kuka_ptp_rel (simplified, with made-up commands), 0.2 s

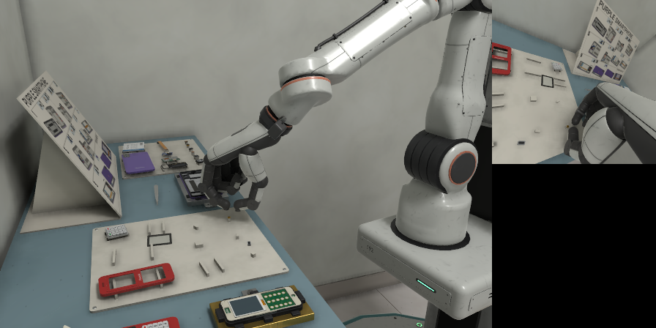R joints 5 -11 131 -53 46 59, 508 -117 22, 0 -1 -100, 66 -75 0, 0, tips 25 53 154, 26 81 157, 9 62 105, -14 57 94, -30 56 85. Torso joints 359. Base. Camera 829 577 394, -43 -84 -34, -89 45 -1

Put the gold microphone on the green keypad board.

PTP_REL {A1 -0.03, A2 1.56, A3 -0.15, A4 -0.82, A5 -1.22, A6 1.86}
